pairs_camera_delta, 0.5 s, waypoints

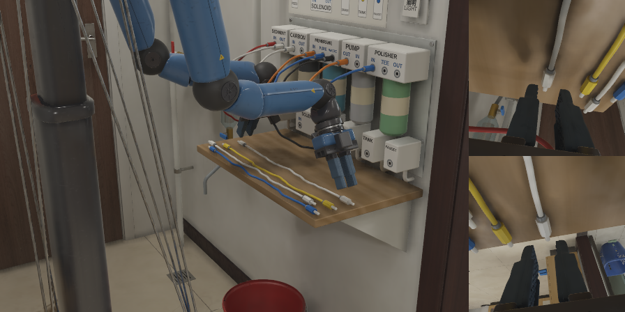R 266 63 1385, 26 96 -12, 87 -18 45, 22. L 33 -77 1781, -23 67 71, -87 18 -46, 22. Base. Camera 590, -2 -94 -34

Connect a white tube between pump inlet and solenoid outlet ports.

R: position x=-4 y=-2 z=+6 rotation rx=+0.2 ry=+0.0 rz=-0.1 | L: position x=-4 y=-3 z=+8 rotation rx=+0.2 ry=+0.2 rz=+0.0 | base forward=+0 left=+0 turn_left=+0.0
